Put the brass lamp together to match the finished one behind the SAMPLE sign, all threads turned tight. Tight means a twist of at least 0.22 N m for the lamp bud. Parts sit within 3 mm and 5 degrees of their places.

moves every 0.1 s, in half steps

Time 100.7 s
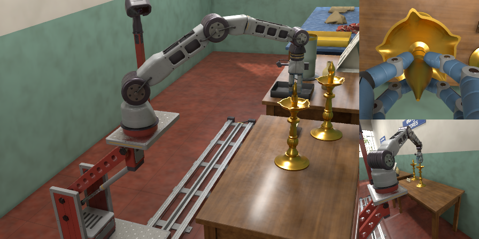C524 R620682708499600500543500590011t519486646i518514645m482511644r482487644e528601698

R498496502500610500500
R498496504500610500500
R500496504500612500500
R500496504498612500500
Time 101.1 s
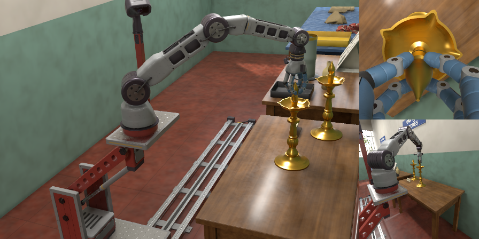C524 R620683708499600500596500529011t519486646i518514645m482512644r482487644e528601697

R500496504498610500500
R500496504500610498500
R499496506500610498500
R499496506500610500500
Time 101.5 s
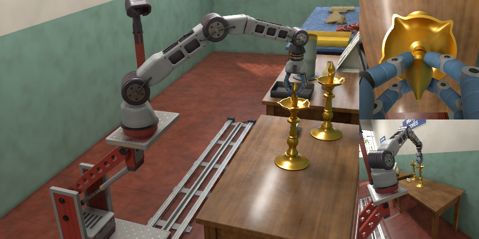C524 R620683708500600500586500449011t519487645i518514645m482512645r482488644e528601698

R501496506500612500500
R502496504500612498500i501477489m501480490r501521490
R502496504498610498500
R502496504498610500500t499516493m501481491r501520491
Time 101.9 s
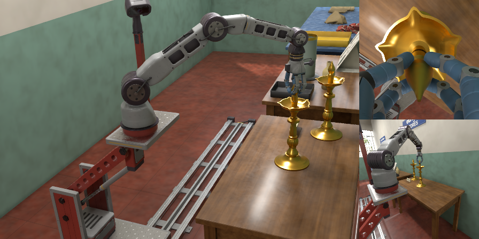C524 R619683708500600500530500405011t519487645i518514646m482512645r482488644e527600698

R502496504500610500500
R502496504500612500500t499515493i501478489m501481491r501519491
R502496504500612500500i501478489m501481491r501518491
R502496504500610498500t499514494i501479490m501482492r501518492
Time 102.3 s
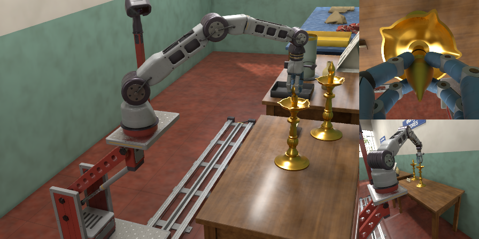C524 R619683709500600500441500419012t519487645i518515646m482512645r482488644e528601698

R502496502498610498500i501479490m501482492r501517492
R502496502500604500500
R502496502500564500500t499513494i501479491m501483492r501516492
R502496502500524500500i501480491m501484493r501516493
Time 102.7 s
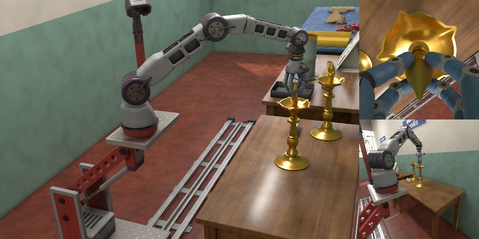C524 R620683709500600500406500465012t519487646i518515646m482512645r482488645e528601698

Ri501480491m501484493r501515493
Rt499512494i501480491m501484493r501515493
R500496502500498500500t499509496i501485494m501488495r501511495
R500496502500494500500t500503499i500495499m500496499r500504499
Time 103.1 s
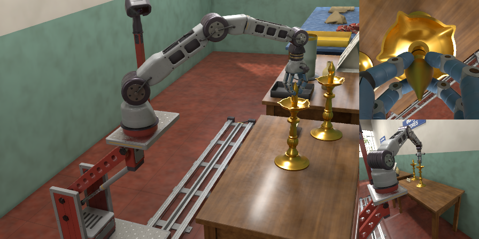C524 R620683709500600500406500467013t519486646i518515646m482513645r482488645e528601698

R500496502500492500500t500499500i500501500m500501500r500500501
Rr500500499
Ri500500499r500500499
Rt500499499i500500499m500501499r500499499
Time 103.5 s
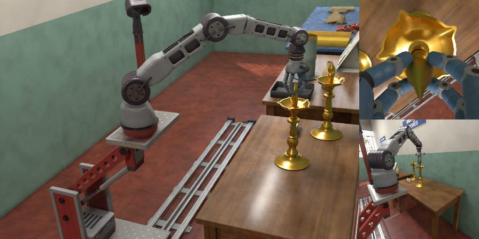C524 R620682709500600500407500464017t520485646i518518646m482514646r482486645e528601698

R500498500500492500500t499497500i500502500m500503500r500497500
R500498500500454500500t499492500i500506499m500508500r500492500
R500498500502412500500t499491501i500507500m500510501r500490501
R500500500502392500500t499494501r500493502
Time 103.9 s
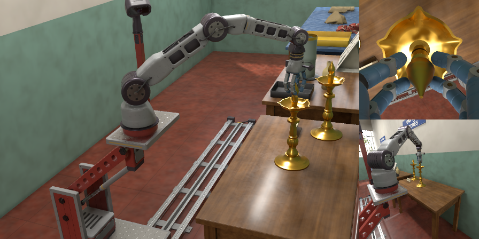C524 R620682709500600500431500427032t519476646i518524646m482523646r482478645e528601698

R500500500500390500500t500498501i500501501m500503501
R500500500500390500500
R500500500500388500500t500501500i500499500
R500500500500388500500
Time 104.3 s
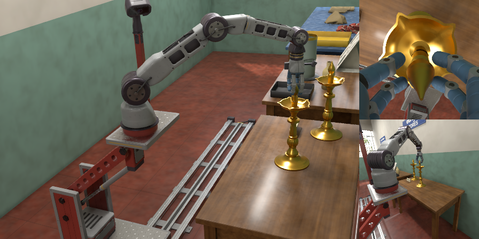C524 R620682709500600500497500400033t519476647i518524647m482524647r482476647e528601698

R500500502500390500500
R500500500502390500500
R500500500502390500500
R500500500500390500500
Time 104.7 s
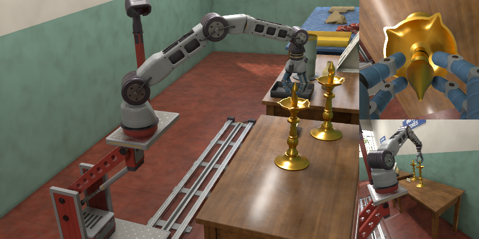C524 R620682709500600500578500438032t518476647i518524647m482524647r482476647e528601698

R500500500500388500500
R500500500500388502500
R500500500500390500500
R500500500500390500500
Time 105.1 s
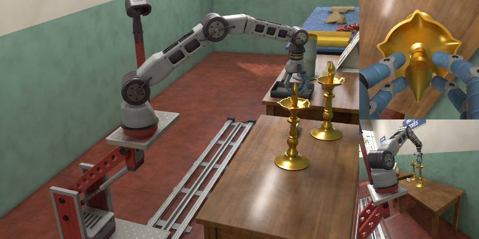C524 R620682709500600500599500516032t518476647i518524647m482524647r482476647e528601698

R500498500500390500500
R502502500500388500500
R500500500500388500500
R500500500500390502500
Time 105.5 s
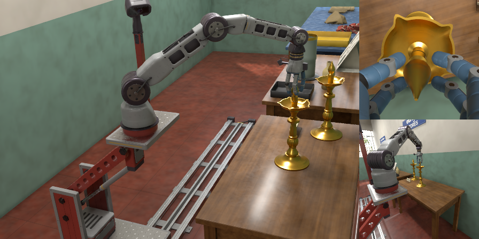C524 R620682709500600500554500584032t518476647i518524647m482524647r482476647e528601698

R500500500500390502500
R500500500500390500500
R500498500502390500500
R500498502502388500500
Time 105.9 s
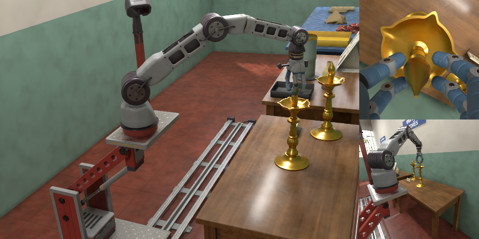C524 R620682709500600500485500599032t518476647i518524647m482524647r482476647e528601698

R500502500500388500500
R500498500500390500500
R500500500500390500500
R500500500500390500500
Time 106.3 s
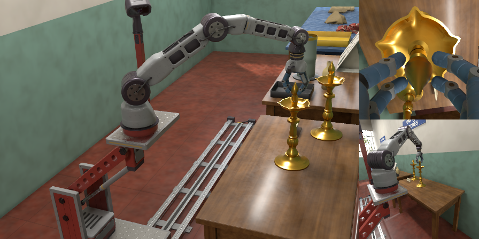C524 R620682709500600500412500547032t518476647i518524647m482524647r482476647e528601698

R500500502500396500500
R500502500500434500500
R500500500
hold
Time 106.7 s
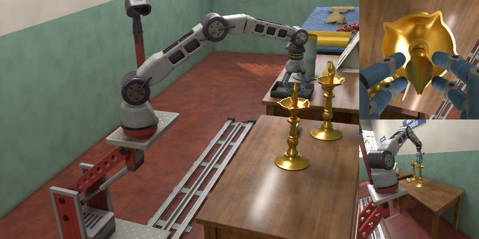C524 R620682709500600500400500509032t518476647i518524647m482524647r482476647e528601698

hold
R500500498500504500500t500502500i500498500m500498500r500502500
R500502498500506500500t500506500i500495500m500495500r500506500
Rm500495500
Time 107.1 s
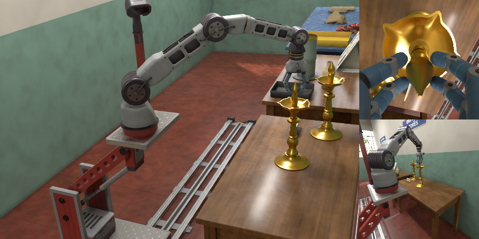C524 R620682709500600500401500512025t518480647i518521647m482521647r482479647e528601698

R500502500500502500500t500506500i500495500m500495500r500506500
Rt500505500i500495500m500495500r500506500
R500500500500508500500t500501500i500500499m500495500
R500500500500546500500t500506497i500492497m500493497r500507497
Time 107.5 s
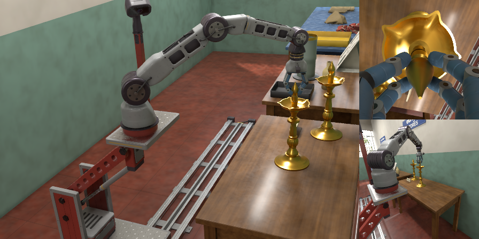C524 R620682709500600500402500519020t518483647i518519646m482516647r482486647e528601698

R500500500500588500500t500515493i500479491m500482491r500518491
R500500500500608500500t500516493i500478491m500482491r500519491
R500498502500610500500t500514494i500479491m500482492r500518491
R500496502500610500500t500515493i500477489m500481491r500521489
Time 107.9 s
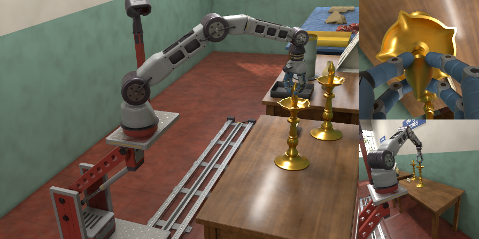C524 R620683709500600500444500583012t519487645i518515645m482511644r482488645e528601698

R500496502500610500500t499517492i500475488m500479490r500523488
R500496502500612500500m500479489r500524487
R500496502500612500500m500480490r500523488
R500496502500610500500i500477489
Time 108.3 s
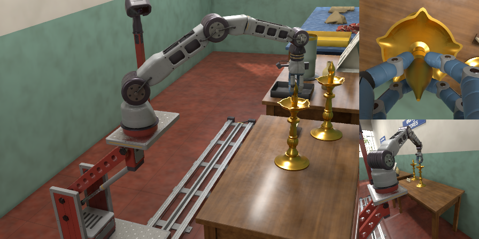C524 R620683708500600500524500597012t519486646i518514645m482511644r482489645e528601698

R500496502500610500500
R500496504500612500500t499517492i500478489m500481491r500522489
R500496504500612500500
R500496504498610498500
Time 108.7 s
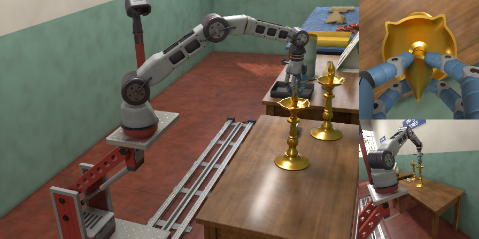C524 R620683708500600500588500548012t519486645i518514645m482511644r482488645e528601697

R500496504498610498500
R499496506500610500500
R501496506500612500500
R501496506500612498500
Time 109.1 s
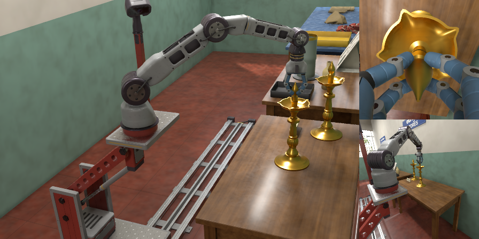C524 R620683708500600500597500478012t519486645i518514645m482511644r482488645e528601698

R501496506500610498500
R501496506500610500500t499516492i501479490m501482491r501521489
R503496506500610500500
R503496506498612498500
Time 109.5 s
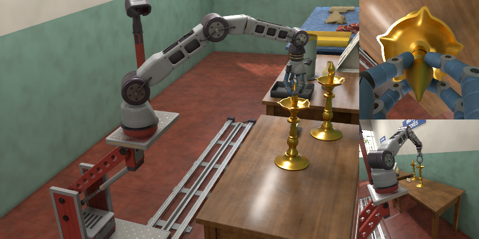C524 R619683708500600500540500408012t519487645i518515645m482512644r482489645e528601698

R504496504498612498500i501478490m501480491r501522489
R504496504500610498500t499516492i501476489m501479490r501522488
R504496504500610500500
R504496502500612500500t499516492i501475488m501478489r501522488
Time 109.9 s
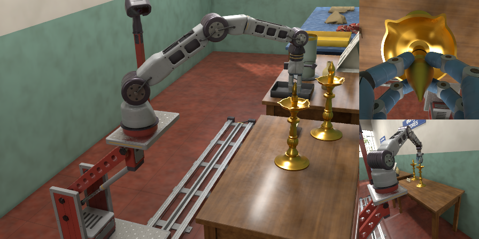C524 R619683709499600500459499409012t519487645i518515645m482512645r482490644e528601698

R504496502500612498500
R504496502500610498500
R504496502500602500500
R502496502500564500500
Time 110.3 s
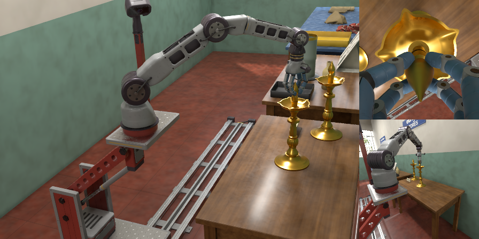C524 R620683709499600500407500462012t519487645i518515645m482512645r482490644e528601698

R502496502500524500500
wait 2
R500500500500500500500
Ri501475488m501478489r501522489
Ri501475488m501479489r501522489
Ri501475488m501479489r501522489
Rt499514494i501478490m501481491r501519491
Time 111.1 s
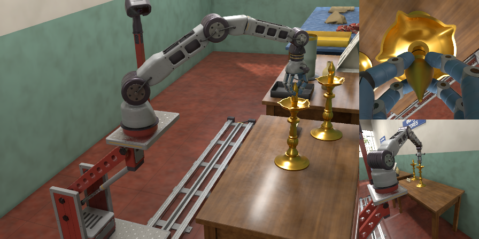C524 R620683709499600500406499467012t519487645i518515645m482512644r482489644e528602698

R500498500500496498500t499506498i501491497m501492497r501508497
R502496502500492498500t500499500i500500501m500500501r500501500
R502496502500494498500i500501500m500501500r500500499
Rr500500499
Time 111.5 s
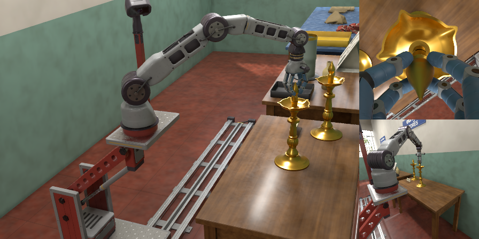C524 R620683709500600500407500464017t520485645i518518646m482514645r482488645e528601698

Rt500499499i500499499m500500499r500499499
R502498500500496500500t500498499i500500499m500501499r500498499
R500498500500462500500t499493500i500505499m500507500r500492500
R500498500500420500500t499491501i500506500m500509501r500489502
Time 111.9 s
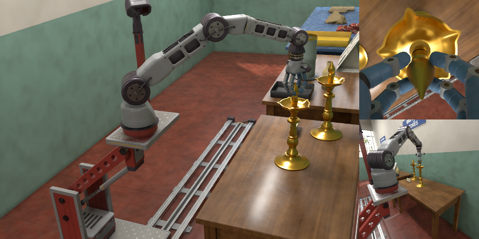C524 R620683709501600500416501446025t519481645i518522646m482518645r482483645e528601698

R500498500500396500500t499494501i500506500m500510501r500491502
R500502500500390500500t499497501i500503501m500505501
R500502500502388500500i500500501m500501501
R500500500502390500500
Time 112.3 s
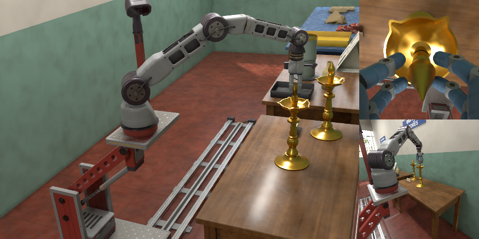C524 R620683709501600501483501402033t518476646i518525647m482525646r482476646e528601698

R500500498500390500500
R500500500500388500500i500499500
R500500500500388500500
R500500500500390500500
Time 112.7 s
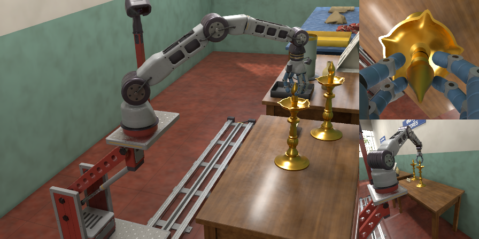C524 R620683709500600501553500415032t518476646i518524647m482524647r482476646e528601698

R500498500500390500500
R500500500500390502500
R500500500500390500500
R500500500502390500500
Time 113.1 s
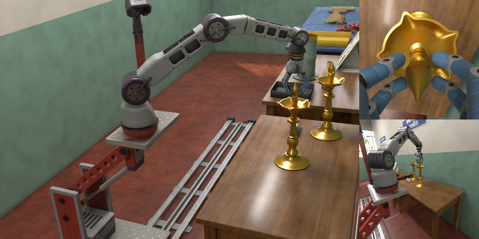C524 R620683709500600500600500491032t518476646i518524647m482524647r482476646e528601698

R500498500502388500500
R502500500500388500500
R500500502500390500500
R500500502500390500500
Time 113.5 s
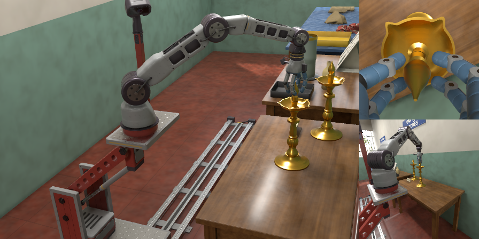C524 R620682709500600500574500568032t518476646i518524647m482524647r482476646e528601698

R500500500500390500500
R500500500500390500500
R500500500500388500500
R500500500500388500500
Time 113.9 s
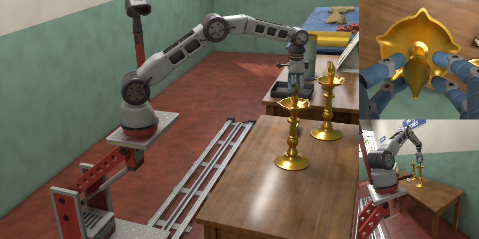C524 R620682709500600500499500600032t518476646i518524647m482524647r482476646e528601698

R500498500500390500500
R500500500500390500500
R500500500500390500500
R500500500500390500500
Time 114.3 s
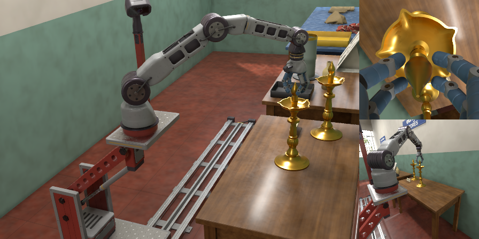C524 R620682709501600500426501567032t518476646i518524647m482524647r482476646e528601698

R500500500500388500500
R500500500500392500500
R500500500500426500500
R500500500500470500500
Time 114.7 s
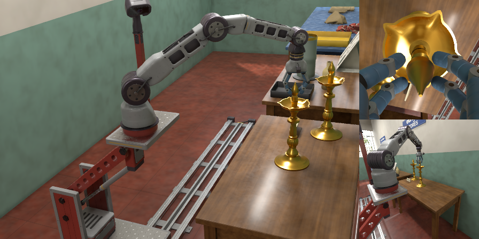C524 R620682709501600500400501510032t518476646i518524647m482524647r482476646e528601698

hold
hold
R498500500500504502500i500499500m500499500
R498502498500508502500t500504500i500495500m500495500r500504500
